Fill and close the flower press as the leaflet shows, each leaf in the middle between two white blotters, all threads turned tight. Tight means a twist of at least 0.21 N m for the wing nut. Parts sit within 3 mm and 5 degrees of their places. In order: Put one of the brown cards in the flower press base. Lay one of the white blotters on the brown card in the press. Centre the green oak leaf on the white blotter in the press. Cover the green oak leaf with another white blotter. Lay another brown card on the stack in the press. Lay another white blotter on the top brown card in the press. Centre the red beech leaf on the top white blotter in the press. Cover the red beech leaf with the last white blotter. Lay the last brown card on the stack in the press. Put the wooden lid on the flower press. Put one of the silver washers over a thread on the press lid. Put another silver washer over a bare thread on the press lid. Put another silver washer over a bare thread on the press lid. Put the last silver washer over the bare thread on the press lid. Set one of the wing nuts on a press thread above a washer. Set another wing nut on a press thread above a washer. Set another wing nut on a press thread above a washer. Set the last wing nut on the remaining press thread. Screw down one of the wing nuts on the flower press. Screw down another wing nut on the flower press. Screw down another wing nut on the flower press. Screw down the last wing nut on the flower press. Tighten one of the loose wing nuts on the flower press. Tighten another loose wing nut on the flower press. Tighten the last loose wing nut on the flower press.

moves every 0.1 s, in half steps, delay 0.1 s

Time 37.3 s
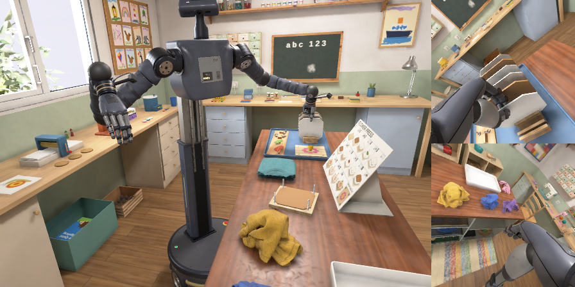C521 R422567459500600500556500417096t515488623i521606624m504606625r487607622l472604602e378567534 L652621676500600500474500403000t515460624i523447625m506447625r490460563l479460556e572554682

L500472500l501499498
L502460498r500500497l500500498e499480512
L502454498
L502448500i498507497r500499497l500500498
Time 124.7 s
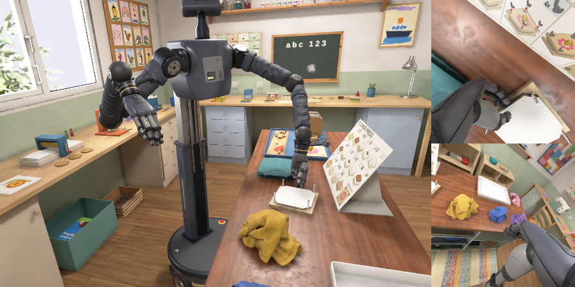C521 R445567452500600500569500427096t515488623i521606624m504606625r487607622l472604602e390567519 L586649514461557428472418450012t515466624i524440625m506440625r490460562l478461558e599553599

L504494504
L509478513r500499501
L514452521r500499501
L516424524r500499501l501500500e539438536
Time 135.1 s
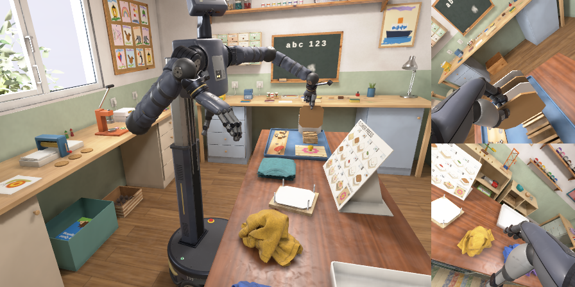C521 R501567451500600500590500457096t515488623i521606624m504606625r487607622l472604602e426567493 L654603684501600501473501404000t515460624i523446625m506446625r490459557l479460552e584519693

L496500478494500501500r500499499l500499499
L487496452488500503500
L477492429482498504500
L470492413475496506500
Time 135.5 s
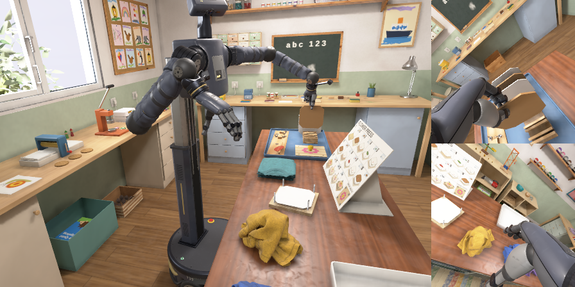C521 R501567451500600500590500457096t515488623i521606624m504606625r487607622l472604602e426567493 L653602679500600496473496404000t515460624i523446625m506446625r490458556l478458551e584518693

L467490404473496505500
L467490402473498505500e504490498
L467492402473498505500e505490494
L467492402473496505500e505494490
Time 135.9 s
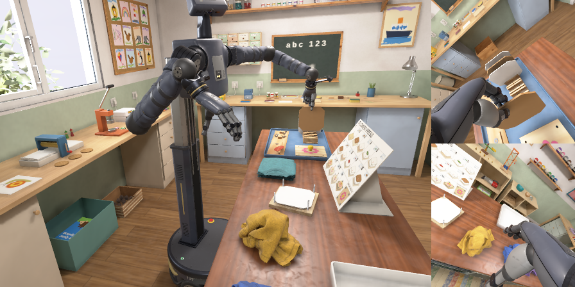C521 R501567451500600500590500457096t515488623i521606624m504606625r487607622l472604602e426567493 L645599659497598478476478405000t515460624i523446625m506446625r490458556l478458551e584517693

L467492404473496505500e505498490
L469490405475498506500e507496489
L470492415477498506500e509498487
L475494427479498506500
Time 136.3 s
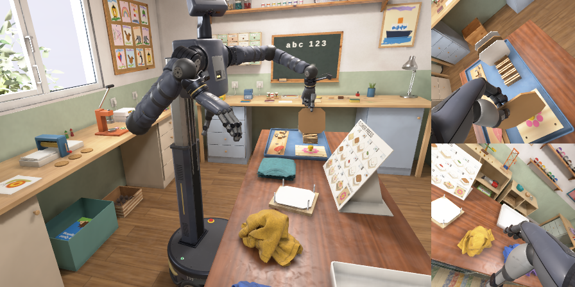C521 R501567451500600500590500457096t515488623i521606624m504606625r487607622l472604602e426567493 L638597637494592460479460411000t515460624i523446625m506446625r490458556l478458551e586517691

L481498446483498504500
L490500463490500503500
L496500482494500501500
L501502494
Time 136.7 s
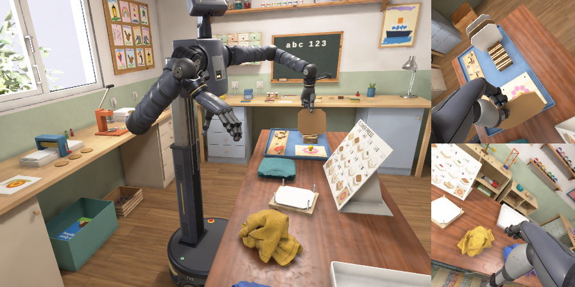C521 R501567451500600500590500457096t515488623i521606624m504606625r487607622l472604602e426567493 L633595625492586450482449416000t515460624i523446625m506446625r490458556l478458551e587517689

hold
hold
Lt501485495r500499500 B500500496
B500500484
B500500467
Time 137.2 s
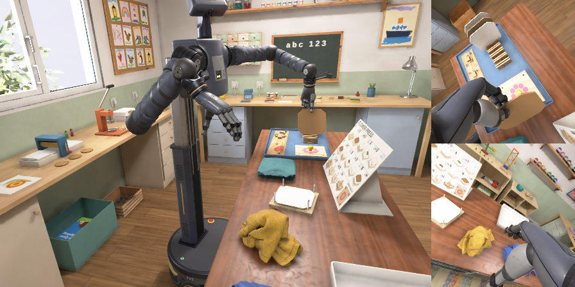C521 R501567451500600500590500457096t515488623i521606624m504606625r487607622l472604602e426567493 L633595623492586449482448416000t514460624i523446625m506446625r490458556l478458551e587517688

R498502498 L502504496 B500500451
L501502494 B500500440
B500500433
R498504500 B500500432
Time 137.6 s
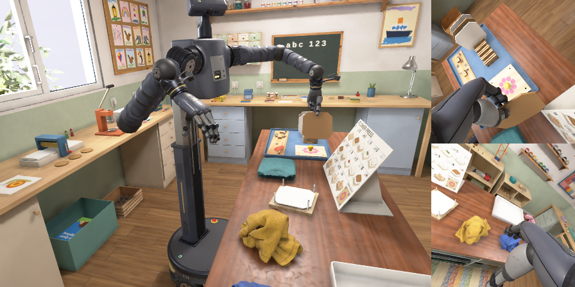C521 R481567449500600500584500446096t515488623i521606624m504606625r487607622l472604602e412567501 L635595602485585450471448420000t514460624i523446625m506446625r490457556l478458551e598517673

B499500436
B499500445
B500500458
B500500474
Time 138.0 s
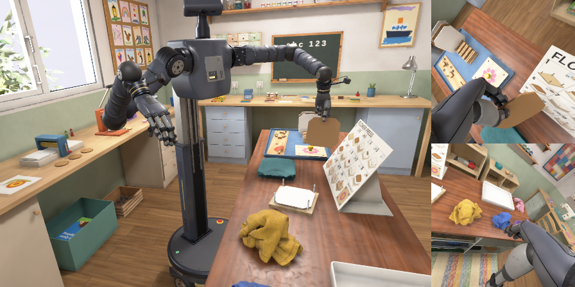C521 R452568451500600500572500431096t515488623i521606624m504606625r487607622l472604602e394567516 L632595572476586454456448426000t514460624i523446625m506446625r490457556l478458551e609517649

L502504502
R506500501 L504504504
R506500503
hold
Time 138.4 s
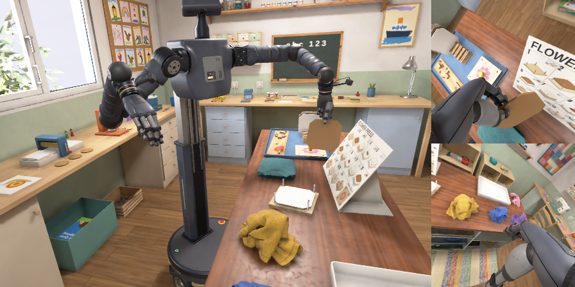C521 R445568452500600500569500427096t515488623i521606624m504606625r487607622l472604602e390567520 L630595565474586455453449429000t514460624i523446625m506446625r490457556l478458551e611517643

L500502500
hold
hold
hold
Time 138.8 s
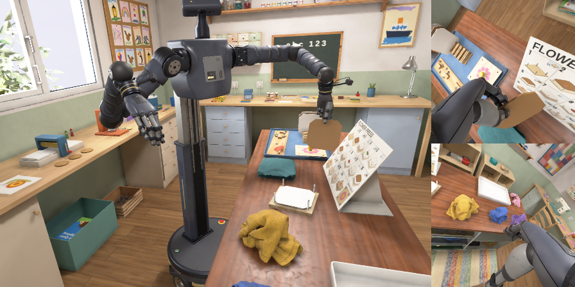C521 R445567452500600500569500428096t515488623i521606624m504606625r487607622l472604602e390567519 L631595566474586455453448428000t514460624i523446625m506446625r490457556l478458551e611517643

hold
L487512485496500504500
L471522467491498507500
L455532449485498509500
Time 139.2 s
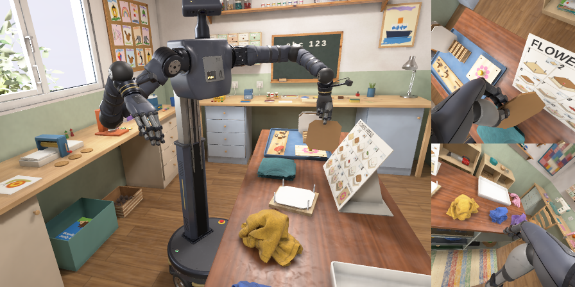C521 R446567452500600500569500428096t515488623i521606624m504606625r487607622l472604602e390567519 L629596564473584453454446430000t514460624i523446625m506446625r490457556l478458551e611517643

L444536436481498510500
L439540430481498512500
L439542430479498514500e504520462
L441544430479496514500e502522464
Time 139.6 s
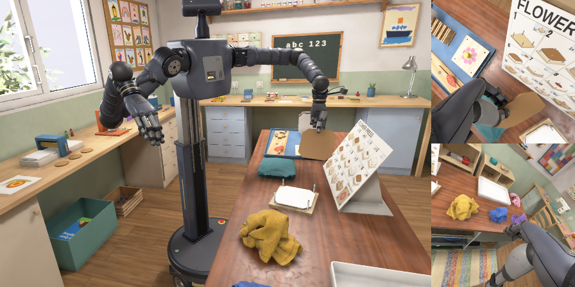C521 R445567452500600500569500428096t515488623i521606624m504606625r487607622l472604602e390568519 L615604548467573441461432438000t514460624i523446625m506446625r490457556l478458551e612523634

L440542432479496512500
L439542430479498512500
L439544430479498514500
L438544432481498512500
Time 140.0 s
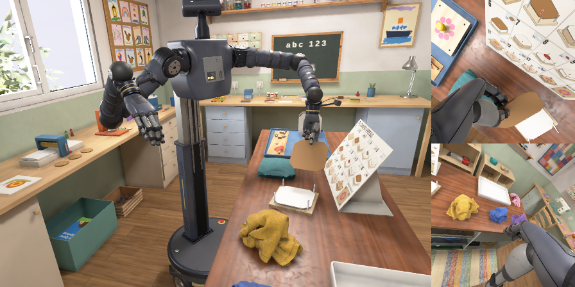C521 R445567452500600500569500428096t515488623i521606624m504606625r487607622l472604602e390567519 L603612534462562431468421447000t514460624i523446625m506446625r490457556l478458551e612529628

L440544432481496512500e489538453
L450544439483498510500e487536452
L459544448487498507500
L468544457492498503500
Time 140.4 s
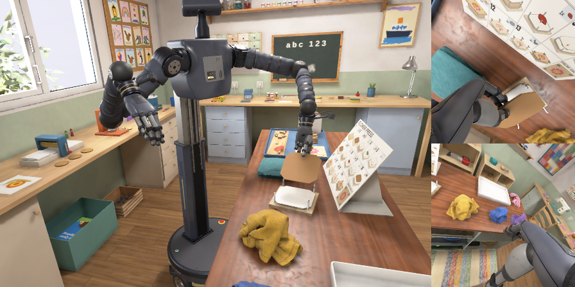C521 R445567452500600500569500428096t515488623i521606624m504606625r487607622l472604602e390567519 L590620520459549423476413457000t514460624i523446625m506446625r490457556l478458551e609538618

L475542463
L483536470498500502500
L488528479
L495516489
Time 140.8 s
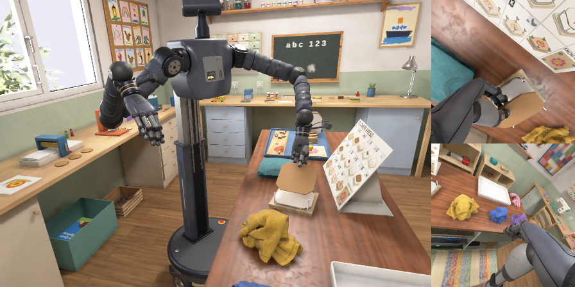C521 R445567452500600500569500428096t515488623i521606624m504606625r487607622l472604602e390567519 L585628512458546422478411460000t514460624i523446625m506446625r490457556l478458551e606545610

hold
hold
hold
L502502500
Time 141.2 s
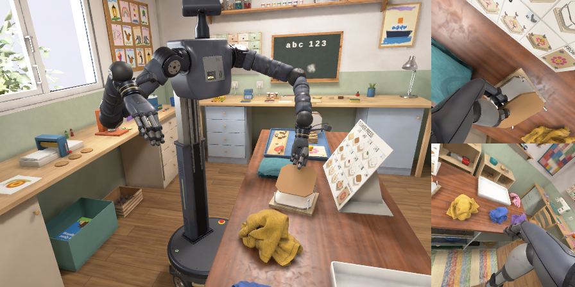C521 R445567452500600500569500428096t515488623i521606624m504606625r487607622l472604602e390567519 L585629511458546422478411460000t514460624i523446625m506446625r490457556l478458551e605547608

L502502500
hold
L502500502t501485494
hold
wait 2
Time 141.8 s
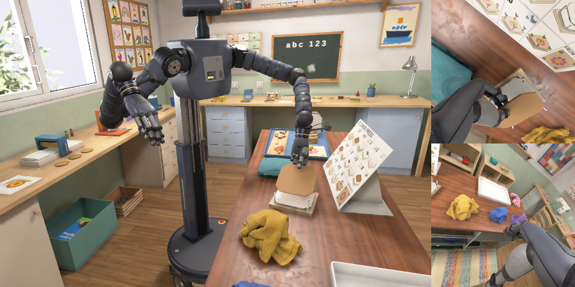C521 R445567452500600500569500428096t515488623i521606624m504606625r487607622l472604602e390567519 L585628512458546422477411460000t514460624i523446625m506446625r490457556l478458551e605546608

L497520494496500504500
L491536487491498505500
L491546485491498505500
L495546487493500505500e483528486
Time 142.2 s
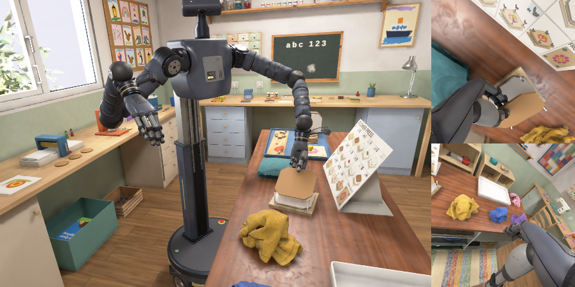C521 R445567452500600500569500428096t515488623i521606624m504606625r487607622l472604602e390567519 L583634509458541419480409464000t514460624i523446625m506446625r490457556l478458551e602551607

L497542494493500505500
L498536498491500505500
L502532502487500505500
L504530504485500507500
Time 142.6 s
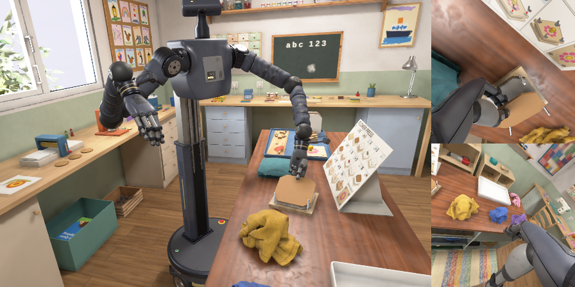C521 R445567452500600500569500428096t515488623i521606624m504606625r487607622l472604602e390567519 L583641508456536418483407468000t514460624i523446625m506446625r490457556l478458551e600556606

L504528504485500509500
L505526507485500507500
L504518504491500505500
Lt500488495i499507497m500505498
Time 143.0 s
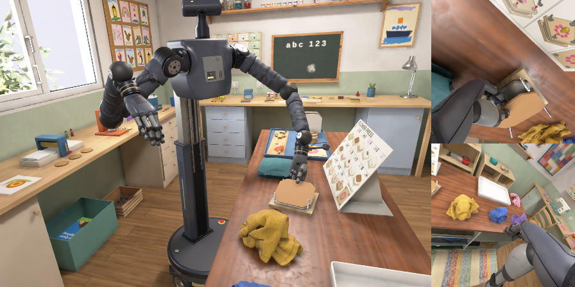C521 R445567452500600500569500428096t515488623i521606624m504606625r487607622l472604602e390567519 L583646509454524414489403478000t514460624i523446625m506446625r490457556l478458551e595566611

L502500498t500496498i500502499m500502499
L502500500t500501500i500499500m500499500
Lt500502500i500497500m500498500
L504502504t500503500i500496500m500497500
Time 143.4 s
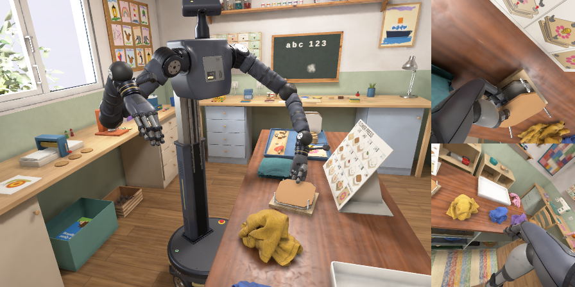C521 R445567452500600500569500428096t515488623i521606624m504606625r487607622l472604602e390567519 L583645509454524414489403478002t514462624i523445625m506444625r490457556l478458551e595566611

L512496521t500503500i500496500m500496500
L521494536500500498500i500498500
L517498532511500493500
L508506517523502488500t500501500m500501500r500501501l500501501e524454476
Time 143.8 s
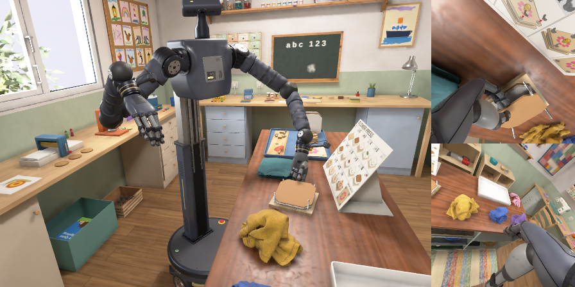C521 R445567452500600500569500428096t515488623i521606624m504606625r487607622l472604602e390567519 L586644514455526415488403477009t514465624i523441625m506440625r490457556l478458551e597564615

L504510502530502485500t501502500i500499500m500501500r500501502e519452452
L500516496532500483500m501500500r500502506l501502505e509460447
L498516496530500485500r500500505l500500504e501470448
L498512496525500486500m500499500r500501503l500501502
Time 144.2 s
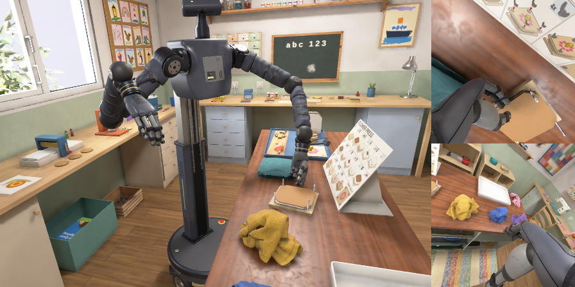C521 R445568452500600500569500428096t515488623i521606624m504606625r487607622l472604602e390567519 L586647515458548423477412458011t515466624i523440625m506441625r490459560l478460555e600556607

L499508492515500491500r500500502l500500502
L495508487506500497500r500500502
L497506492r500500502
L498502498r500500502l501500502
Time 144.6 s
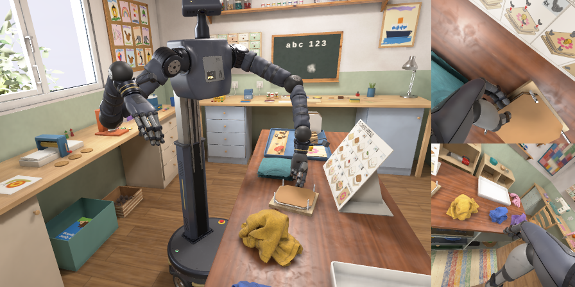C521 R445567452500600500569500428096t515488623i521606624m504606625r487607622l472604602e390567519 L585649513461557428473418450012t515466624i523440625m506440625r490459563l478460557e599554600

L505486509
L510464517r500500502
L516434524r500501501l500501501
L521416532502502498500t500501500i500499500m500499500e540436544
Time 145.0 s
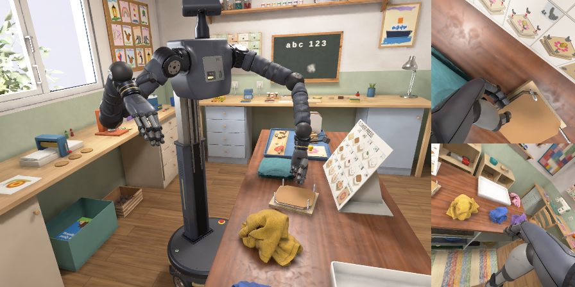C521 R445568452500600500569500428096t515488623i521606624m504606625r487607622l472604602e390567519 L587643516461557428473418450012t515466624i523440625m506440625r490459566l479460559e601551602

L540424548506502497500e538436548
L556446566513502493500e531444555
L567466579517504492500e524454559
L572476583517504490500e519460556
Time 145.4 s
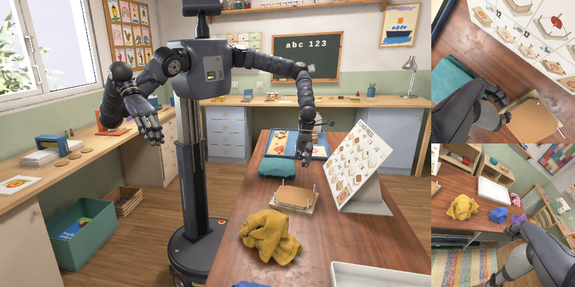C521 R445568452500600500569500428096t515488623i521606624m504606625r487607622l472604602e390567519 L596629527463563432469423445013t515467624i523439625m506439625r490460566l478461560e608539612

L574482584517504490500e513466552
L574484584519504488500e509468549
L574486584519502488500e507468547
L572484581517502488500e505472549
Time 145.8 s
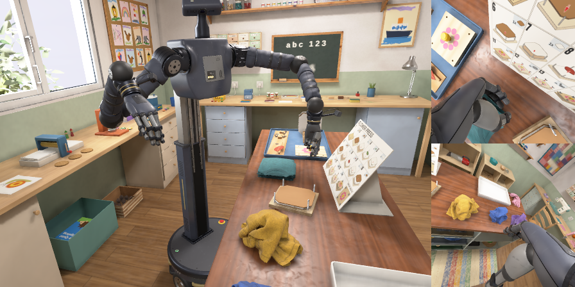C521 R445567452500600500569500428096t515488623i521606624m504606625r487607622l472604602e390567519 L612625546467575442461434436013t515467624i523439625m506439625r490460566l478461560e611532624

L572482581519504490500e504470545
L572484583519504490500
L574484584519502488500
L574484584517502488500
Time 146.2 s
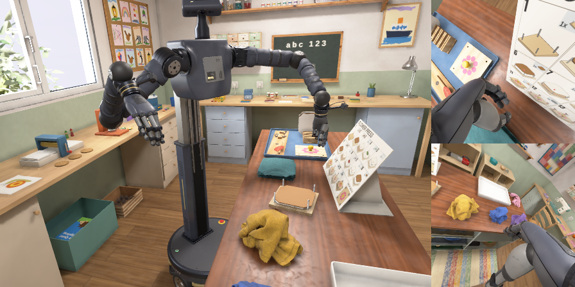C521 R445567452500600500569500428096t515488623i521606624m504606625r487607622l472604602e390567519 L627621564473584454455446429013t515467624i523439625m506439625r490460566l478461560e612526633

L572484581517502488500
L572484581519502488500e497480528
L572484581519504488500e498482524
L572484583519504490500e495484528
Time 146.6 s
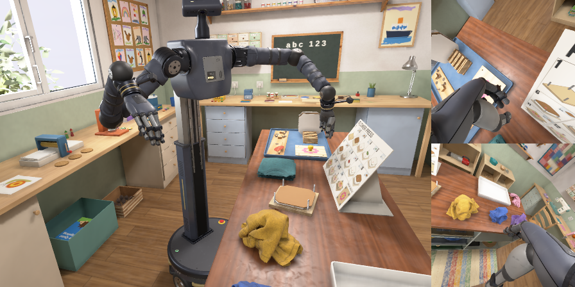C521 R445567452500600500569500428096t515488623i521606624m504606625r487607622l472604602e390567519 L643617582480592466449461424013t515467624i523439625m506439625r490460566l478461560e611523641

L572486583519502490500e496490524
L574484584517502488500e496490522
L572486583517502488500
L572486583519502488500
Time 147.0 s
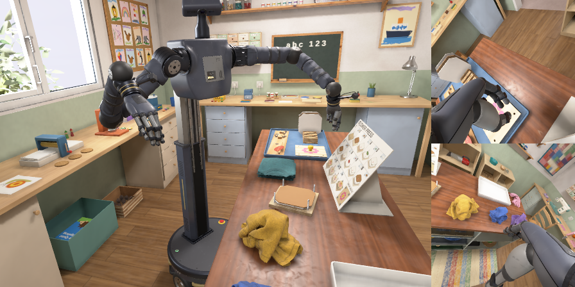C521 R445567452500600500569500428096t515488623i521606624m504606625r487607622l472604602e390567519 L659613601487597479445475421013t515467624i523439625m506439625r490460566l478461560e610520646

L572486581519504488500
L573486579519504488500
L565486575517502488500
L556488564513502489500
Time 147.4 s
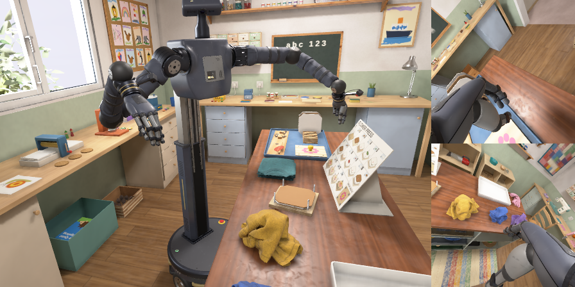C521 R445567452500600500569500428096t515488623i521606624m504606625r487607622l472604602e390567519 L674610619495600493441491420013t515467624i524439625m506439625r490460566l478461560e610521649

L543492548511502493500
L531496533509500495500
L515500515504500496500
hold
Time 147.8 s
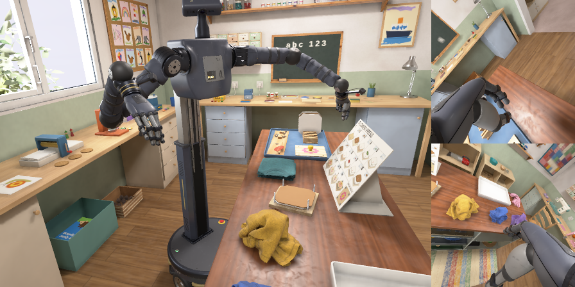C521 R446567452500600500569500428096t515488623i521606624m504606625r487607622l472604602e390567519 L683608628499600500441499420013t515467624i524439625m506439625r490460566l478461560e610522649

hold
hold
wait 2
B500500504
B500500516
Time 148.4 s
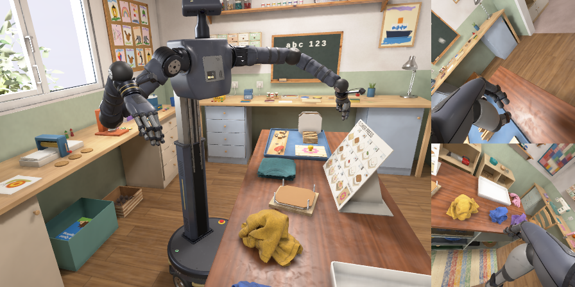C521 R445567452500600500569500428096t515488623i521606624m504606625r487607622l472604602e390567519 L683608629500600500440500420013t515467624i524439625m506439625r490460566l478461560e610522649

B500500533
R504502502 L503504506 B500500550
R506500503 L503506508 B500500561
R506500503 B500500567
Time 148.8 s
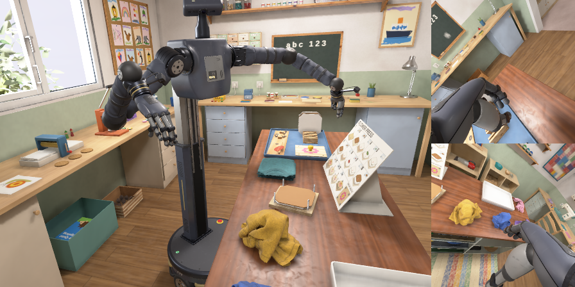C521 R458568450500600500575500434096t515488623i521606624m504606625r487607622l472604602e398567512 L680607646500600500447500415013t515467624i524439625m506439625r490460566l478461560e605522660

L500504502 B500500567
B500500563
B500500554
L500500498 B500500541
